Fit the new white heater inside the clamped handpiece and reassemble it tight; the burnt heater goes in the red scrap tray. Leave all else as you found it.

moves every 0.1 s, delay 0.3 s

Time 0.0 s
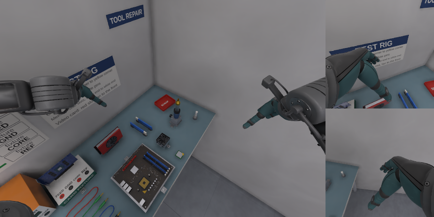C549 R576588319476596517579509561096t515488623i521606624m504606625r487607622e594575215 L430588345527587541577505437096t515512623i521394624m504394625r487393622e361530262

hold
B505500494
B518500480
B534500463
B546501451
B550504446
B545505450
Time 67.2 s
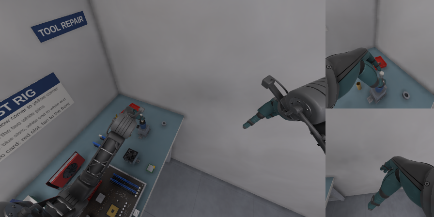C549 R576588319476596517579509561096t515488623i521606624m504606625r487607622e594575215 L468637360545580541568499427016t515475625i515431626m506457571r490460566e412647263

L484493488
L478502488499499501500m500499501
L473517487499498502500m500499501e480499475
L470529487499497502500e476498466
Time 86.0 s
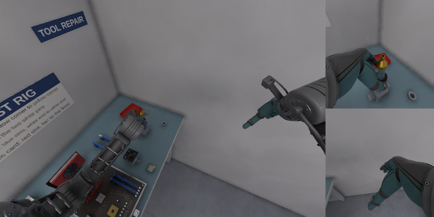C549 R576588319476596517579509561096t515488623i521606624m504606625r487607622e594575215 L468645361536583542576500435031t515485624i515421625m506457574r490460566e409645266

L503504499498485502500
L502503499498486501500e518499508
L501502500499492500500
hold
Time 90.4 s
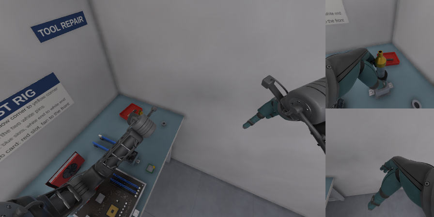C549 R576588319476596517579508561096t515488623i521606624m504606625r487607622e594575215 L469648361522586546590500457024t515481625i515427626m506457574r490460566e417644273

L497500503500555501500m500500497r500500497e433470497
L499500503500552500500m500500497r500500497
L500501503499549499500t499488498m500500497
L501501503499546499500m500500497r500500497
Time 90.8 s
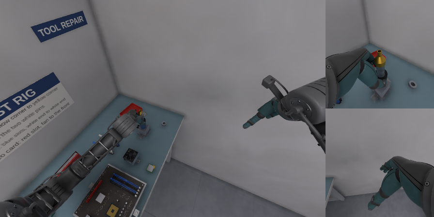C549 R576588319476596517579509561096t515488623i521606624m504606625r487607622e594575215 L468648361543587523548500412020t516478624i516428625m506457571r490459563e398639271

L501501503499544499500
L501501503499543500500t500489498i501513498m500500497r500499497e494471530
L501501503500543500500
L502501503500542499500m500500497r500499498
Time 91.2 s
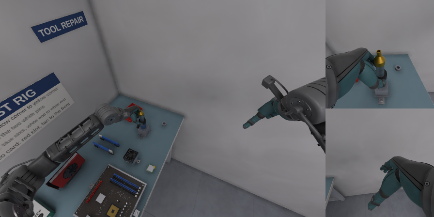C549 R576588319476596517579509561096t515488623i521606624m504606625r487607622e594575215 L468648362547587485472499404020t515477624i515428625m506457567r490459559e376619279

L502501503500539499500
L502501501500533500500t500491498i501510498m500499499r500499499
L501501500500510500500t499496499i500504499m500500501r500500501
L499501498500483500500t500501500i500499500e486503485
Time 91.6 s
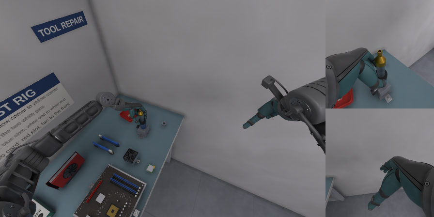C549 R576588319476596517579508561096t515488623i521606624m504606625r487607622e594575215 L468648362531587461422500437020t516478624i515428625m506457564r490458557e384614293

L497501496500466500500t500501500i500495500e478512468
L497501496500459500500t500504500i500494500e478514464
L499500496500457500500t500508500i500492500m500500504r500501503e482512466
L499498496500457500500i500495500m500500506r500501505e493515470
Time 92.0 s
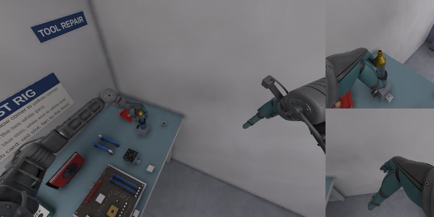C549 R576588319476596517579509561096t515488623i521606624m504606625r487607622e594575215 L468648362533587463426499433023t515479624i515427625m506457565r490458557e384615293

L500498497501457500500t500504500m500500506r500501506e507525473
L501500497501456500500t500493500i500505500m500500506r500501506
L501500497500454500500t500493500
L501499497500452500500i500505500
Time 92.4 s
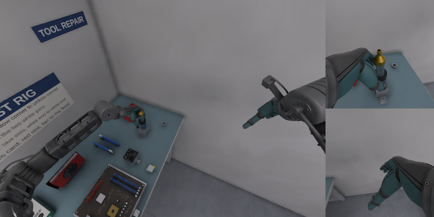C549 R576588319476596517579509561096t515488623i521606624m504606625r487607622e594575215 L468649361548587489479499402033t515486624i515419625m506457569r490459561e377621278

L502500497500447500500t500496500i500505500
L504501497500443500500t500497500i500505500
L506500497500449500500t500501500i500505500e568517512
L506499498500461501500i500505500e553507514
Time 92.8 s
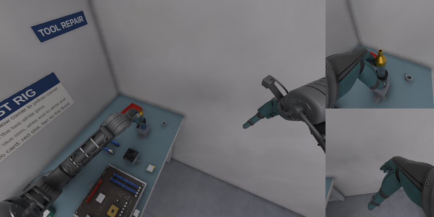C549 R576588319476596517579509561096t515488623i521606624m504606625r487607622e594575215 L468648361544587522546499411025t515480624i515425625m506457574r490460566e390635270

L502499500500487501500t500497499i500504499
L500501500499515501500t501491498i501508498m500500498r500499498
L496502501499539501500t501486498i502513497m500500497r500500497e448490491
L496501503500553501500m500500497e430480491
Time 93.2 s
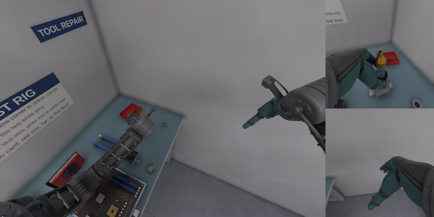C549 R576588319477596517579508561096t515488623i521606624m504606625r487607622e594575214 L469648361523586545590500456023t515480624i515427626m506457574r490460566e417644273

L497500504500556500500m500500497r500500497e431471496
L499500504500552500500m500500497r500500497e442465504
L501501503500549500500m500500497e453461513
L501501503499546500500t499489498m500500497r500500497
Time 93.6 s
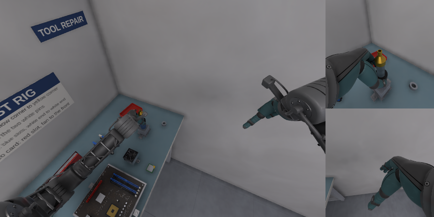C549 R576588319476596517579509561096t515488623i521606624m504606625r487607622e594575215 L468649361542587525551500414020t516478624i515429625m506457571r490460563e399640271

L501501503499544499500
L502501503499543499500i501513497m500500497r500499497e492470528
L502501503499543499500
L503501503500543500500m500500497r500499498e521493532
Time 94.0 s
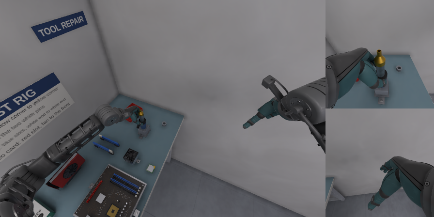C549 R576588319476596517579509561096t515488623i521606624m504606625r487607622e594575215 L468648362548587491483499401020t516477624i515428625m506457567r490460560e378624276

L502501502500540500500
L502501501500536499500
L501500500500525499500t498488497i502512498m500499499r500499499
L501500499500511500500t498491498i502509499
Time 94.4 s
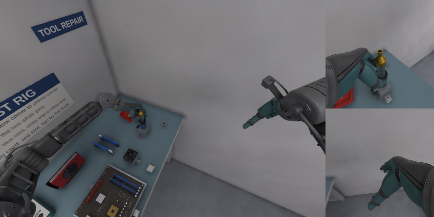C549 R576588319476596517579509561096t515488623i521606624m504606625r487607622e594575215 L468648362534587464429499430020t516478625i514429625m506457564r490459557e380614289

Lt497495499i501505500r500499500
Lt499496499m500499501r500500501
Lt499497499m500500502
L499501499500490500500t500498500i501503500m500500501
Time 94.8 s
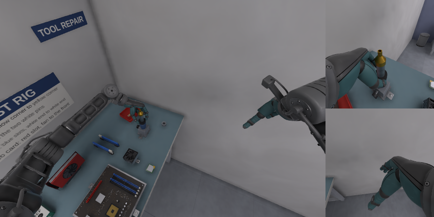C549 R576588319476596517579509561096t515488623i521606624m504606625r487607622e594575215 L468648362523586455411500454021t515478624i515428625m506456563r490458556e390614297

L498501498500477500500t501500500i500499500m500500499r500500499
L498502496500466501500t501501500i500496500e474509469
L498501497500460500500t501504500i500495500m500500499e478513464
L499500497500458500500t500508500i500493500m500501503r500501503
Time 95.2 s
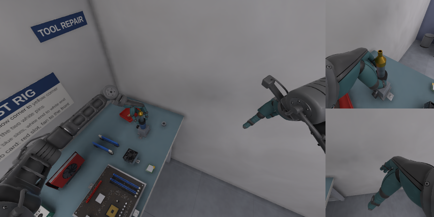C549 R576588319476596517579508561096t515488623i521606624m504606625r487607622e594575215 L468648362528587458417500445023t514479624i515428626m506456564r490458557e388615296

L499499496501457500500i500495500m500500506r500501505e490514469
L499499497501457499500t500504500m500500506r500501505e504526471
L500499496500456499500t500493500i500505500m500500508r500501508
L501500497500454500500t500493500r500501506
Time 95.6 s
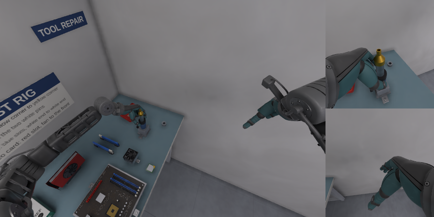C549 R576588319476596517579509561096t515488623i521606624m504606625r487607622e594575215 L468649362545587480461499408031t515484624i515421626m506456565r490458557e378618283

L501499498500452500500i500505500
L502500497500448500500t500496500i500506500
L504501497500444500500t500497500i500506500
L506500497500447500500t500501500i500506500
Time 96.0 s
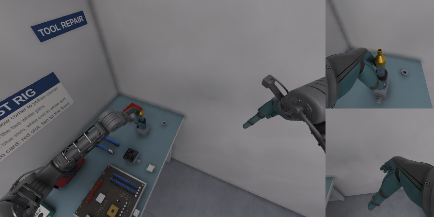C549 R576588319476596517579509561096t515488623i521606624m504606625r487607622e594575215 L468648361548587512525500403025t515480624i515424626m506456573r490460566e384630272

L506499497500457501500t501500500i500502500e559509514
L503500499499481501500t501494499i501507498r500500499
L500501500499510501500t501489498i501512497m500500497r500500497
L497502501499535501500t501486497i502516496
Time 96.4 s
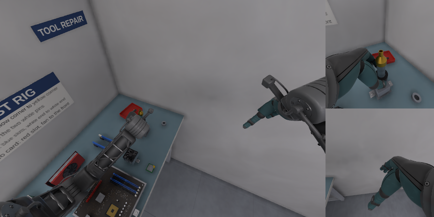C549 R576588319477596517579508561096t515488623i521606624m504606625r487607622e594575215 L468648361524586545588500453024t514480624i515428626m507456574r490460566e416644273

L497501503499551501500t500488498i501513498m500500497r500500497e433482491
L498501503499555501500t500487497i502514497m500500497r500500497
L499500503500553500500t499488498m500500497r500500497
L500501503500550499500m500500497r500500497
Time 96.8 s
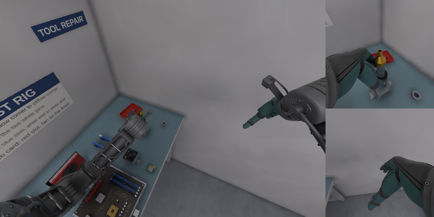C549 R576588319476596517579509561096t515488623i521606624m504606625r487607622e594575215 L468649361535587535571500429021t516478624i515429625m507456571r490460563e408643271

L501501503499547499500m500500497r500500497
L501501503499545500500
L502501503499544500500m500500497r500499498
L502502503499543500500e503477531
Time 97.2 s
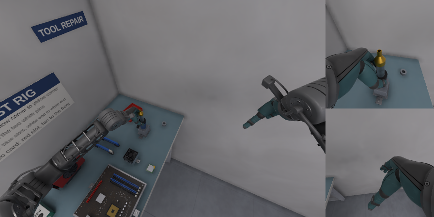C549 R576588319476596517579509561096t515488623i521606624m504606625r487607622e594575215 L468648362549587497494500400021t515478624i515428626m507456567r490460559e379625275

L502502502499542499500
L502501502500541499500t500489498i502513498m500499498r500499499
L502501501500538499500t500488497i502514497
L501501500500520500500t500494499i501507499m500500499
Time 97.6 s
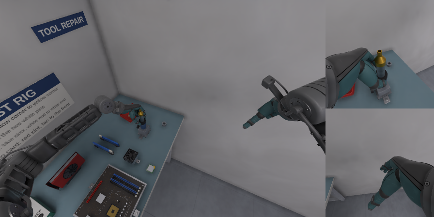C549 R576588319476596517579508561096t515488623i521606624m504606625r487607622e594576214 L468649362540587471443499418021t515478624i515429625m507456565r490459557e377615285

L499501498500492500500t499500500i499500500m500501501r500501501
L498501496500471501500t500501500i500497500e478508473
L497501496500462501500t501503500i500495500e477514465
L498501496500458500500t500508500i500493499m500500503r500500502e480512465
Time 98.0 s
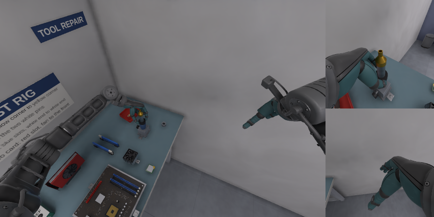C549 R576588319477596517579508561096t515488623i521606624m504606625r487607622e594576214 L468649362527587458416500446022t515480624i515429626m507455563r490458557e387614296

L499499496501457499500t500507500i500492499m500500506r500501505e487513468
L500498497501457499500i500495500m500500506r500501506e500521471
L500499497500457500500t500493500i500505500m500500508r500500507
L501499497500455500500t500493500i500505500r500500504
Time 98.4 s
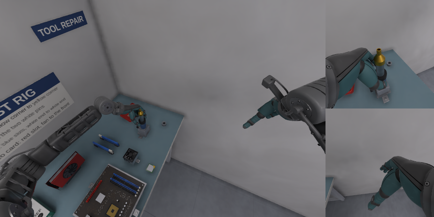C549 R576588319476596517579509561096t515488623i521606624m504606625r487607622e594575215 L468649361546587482465499406032t515485624i515421625m507456567r490459560e377619280

L501499497501452500500i500505500
L502500497501449500500t500496500i500505500
L504500497500444500500t500497500
L505500497500446500500t500501500i500505500e572523511
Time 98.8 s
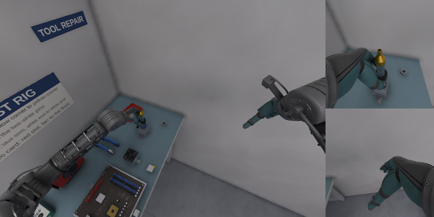C549 R576588319476596517579509561096t515488623i521606624m504606625r487607622e594575215 L468649361547587515530500405025t515480624i515424625m507456574r490460566e387633271

L506499498500455500500i500504500e561511514
L503499499500475501500t501497500i501503500m499500499
L501500500499504501500t501491499i501507499m500500498r500500498
L498502501499530501500t501487498i501511498m500500497r500500497
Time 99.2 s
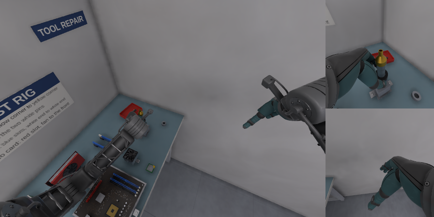C549 R576588319477596517579508561096t515488623i521606624m504606625r487607622e594575215 L468649361525586544587500451024t515480625i515428625m507456575r490460566e414644273

L496502502499548501500t501488497i501512497m500500497e435484490
L496501503499555501500t500488497i502512497m500500497r500500497
L498500503500554500500t499488497m500500497r500500497
L499500503500551500500i501511498m500500497
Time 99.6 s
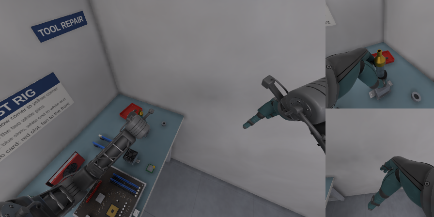C549 R576588319476596517579509561096t515488623i521606624m504606625r487607622e594575215 L468649361537587533567500425021t516478624i515428625m506456572r490460563e402641271

L500500503499547500500t498488498m500500497r500500497
L500501503499544499500
L501501503499543499500t499490498i501513497m500500497r500499497
L501501504499542500500e498474531
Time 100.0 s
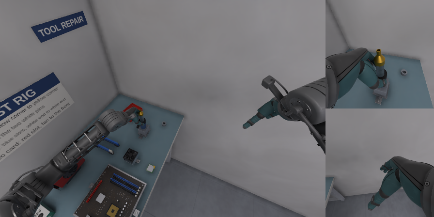C549 R576588319476596517579509561096t515488623i521606624m504606625r487607622e594575215 L468649361549587499498500400020t516477624i515427625m506456568r490460560e380626274

L501501504499542500500m500500497e515488531
L501501503500542499500t500489498r500499499e526497531
L501501503500539499500
L501500502500527499500t499492499i501508499m500499499
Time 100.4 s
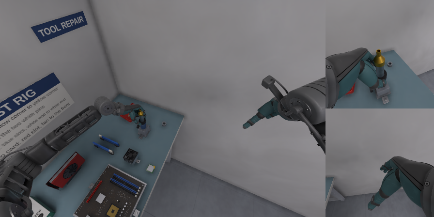C549 R576588319476596517579509561096t515488623i521606624m504606625r487607622e594575215 L468649362541587473447499415021t515478624i515428625m506456565r490459557e376615284

L499500500500501500500t499498500i500502500m500500501
L498501498499477501500t499501500i500498500r500501501e480503480
L497501497500464501500t500502500i500496500e476510468
L498500497500459500500t500507500i500494500m500500501
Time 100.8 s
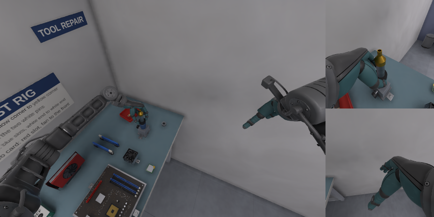C549 R576588319477596517579508561096t515488623i521606624m504606625r487607622e594576214 L468649362527587458415500447022t516479625i515429625m506456563r490458557e387615295

L499499496500457499500t500508500i500492500m500500505r500501504e484512467
L499499496500457499500i500495500m500500506r500501506e497520470
L500500496501457500500t500498500i500501500m500500508r500500508e511529473
L501500497501455500500t500493500i500505501e526536477
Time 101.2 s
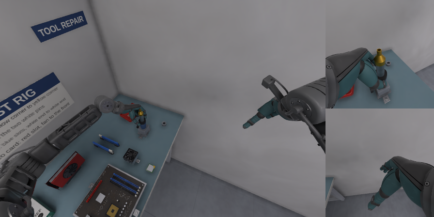C549 R576588319476596517579509561096t515488623i521606624m504606625r487607622e594575215 L468649362545587480461499408031t515484625i515422625m506456566r490459558e377618281

L501500497500453500500i500505500
L502499497500451500500t500495500i500505500
L503500497500446500500t500496500i500506500
L504500497500444500500t500496500e572525510
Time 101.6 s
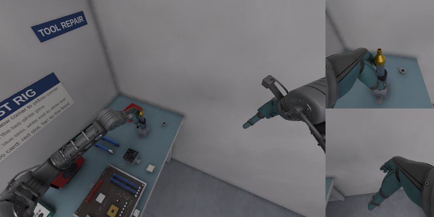C549 R576588319476596517579509561096t515488623i521606624m504606625r487607622e594575215 L468649361549587508517500401027t515482625i515423626m506456574r490460566e382628273

L505500497500451500500t500500499i500505500e565514514
L505499499500467501500t500496499e546506512
L501500500499496501500t501491498i501509498m500500498r500500498e508500504
L498501501499523501500t502486498i502513497m500500497r500500497
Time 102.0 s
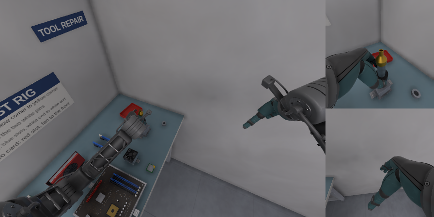C549 R576588319477596517579508561096t515488623i521606624m504606625r487607622e594575215 L468649361527586543585499447022t515479625i515427626m506456574r490459566e412643272

L496502502499544501500i502514497m500500497
L497501504500554501500t500486497i501514497m500500497r500500497e430476493
L498500504500555500500i501513497m500500497r500500497e432467500
L499500503499552500500m500500497e444462507
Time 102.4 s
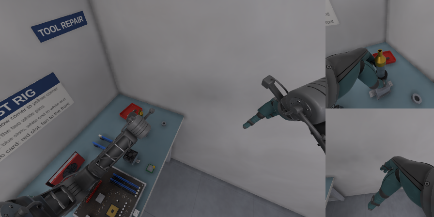C549 R576588319476596517579509561096t515488623i521606624m504606625r487607622e594575215 L468649361532587538577500437021t516478624i515428625m507456572r490459564e411643272

L501501503499548500500m500500497r500500497
L501501503500544499500
L501501503500542499500t499488498m500500497r500499497
L501501503499541500500e494472529
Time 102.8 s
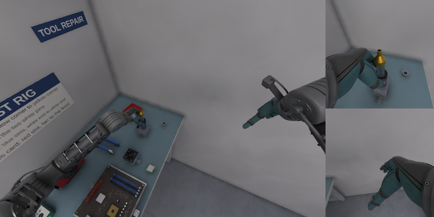C549 R576588319476596517579509561096t515488623i521606624m504606625r487607622e594576215 L468649361549587505511499401020t516477624i514428625m507456568r490459561e384631272

L502501503499541500500m500500497r500499498
L502501503499542499500
L502501502500539499500i502514497m500499498r499499498
L503501501500535499500
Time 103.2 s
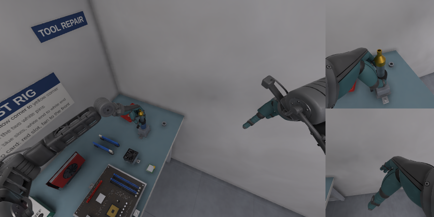C549 R576588319476596517579509561096t515488623i521606624m504606625r487607622e594575215 L468649362541587472445499417021t515478624i515428625m507456564r490458557e377614286

L502501500500523500500
L501500500500510500500
hold
hold
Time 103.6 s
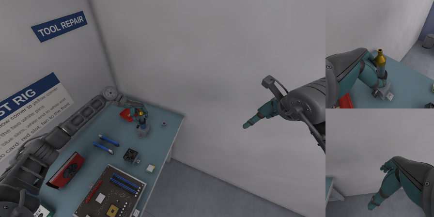C549 R576588319476596517579508561096t515488623i521606624m504606625r487607622e594575215 L468648362525586456413500450021t516478625i515429625m507455563r489457556e386614295

L499501498500486501500t499489498i502511498
L498501497500472501500t500495499i501505499
L497501496500465500500t501500500i500499500e467498471
L498501497501462500500t501503500i499497500e471498471
